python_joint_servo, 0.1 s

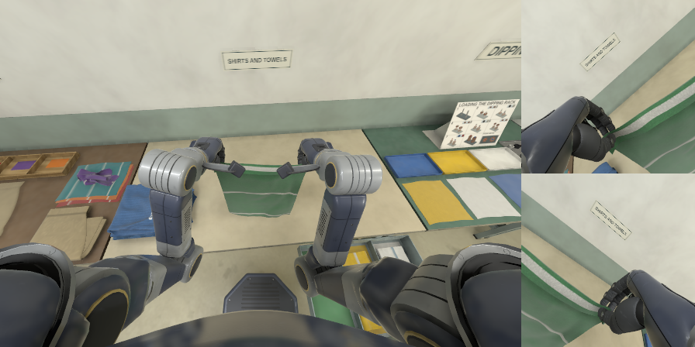R joints -37 23 20 134 -17 -104 -1, 427 -124 1277, 24 1 -97, 97 5 24, 1, tips 19 40 123, 21 56 126, 4 55 125, -13 50 122, -28 52 109. L joints -2 24 -18 134 -7 -108 13, 427 125 1280, 24 -2 -97, -97 6 -24, 2, tips 15 -42 122, 21 -59 125, 4 -59 125, -12 -54 122, -27 -57 109. Torso joints 833. Base. Head 0 54. Camera 101 3 1685, 58 0 -81, 0 -100 0
right.servo_j([-0.638, 0.406, 0.351, 2.337, -0.304, -1.810, -0.016])
right.gripper.move(0.001)
right.move_thumb(0.019, 0.040, 0.123)
right.move_index(0.021, 0.056, 0.126)
right.move_middle(0.004, 0.055, 0.125)
right.move_ring(-0.013, 0.050, 0.122)
right.move_little(-0.028, 0.052, 0.109)
left.servo_j([-0.033, 0.425, -0.312, 2.332, -0.122, -1.879, 0.226])
left.gripper.move(0.002)
left.move_thumb(0.015, -0.042, 0.122)
left.move_index(0.021, -0.059, 0.125)
left.move_middle(0.004, -0.059, 0.125)
left.move_ring(-0.012, -0.054, 0.122)
left.move_little(-0.027, -0.057, 0.109)
torso.move(0.833)
base.move(0.000, 0.000, 0.000)
head.move(0.000, 0.950)

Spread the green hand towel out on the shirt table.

right.servo_j([-0.635, 0.408, 0.354, 2.331, -0.300, -1.806, -0.017])
right.gripper.move(0.000)
right.move_thumb(0.017, 0.054, 0.117)
right.move_index(0.020, 0.045, 0.121)
right.move_middle(0.004, 0.051, 0.123)
left.servo_j([-0.033, 0.427, -0.312, 2.325, -0.121, -1.876, 0.226])
left.gripper.move(0.000)
left.move_thumb(0.017, -0.053, 0.118)
left.move_index(0.020, -0.050, 0.122)
left.move_middle(0.004, -0.055, 0.123)
left.move_ring(-0.012, -0.055, 0.122)
base.move(-0.028, 0.003, 0.062)
head.move(0.002, 0.950)
